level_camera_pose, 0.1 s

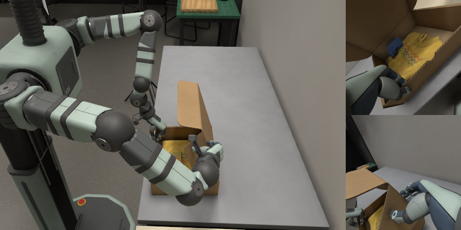R 91 658 662, -43 47 77, 90 12 42, 43, tips 12 13 104, 17 68 105, 3 70 105, -11 65 102. L -74 857 904, -19 98 -9, -98 -19 3, 0, tips 12 -33 104, 16 -43 106, 4 -44 105, -11 -44 102. Base. Camera 1702, 0 63 78, 100 0 0
R523665416457547577590512542043t500500500i500500500m500500500r500500500 L482714476481598491402481503000t500500500i500500500m500500500r500500500 B500500500

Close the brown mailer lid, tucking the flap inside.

R520666416459548578590509542046t501497500i500501500m500499501 L482714476481598490402481502001t503479491i500511496m500503499r501503499
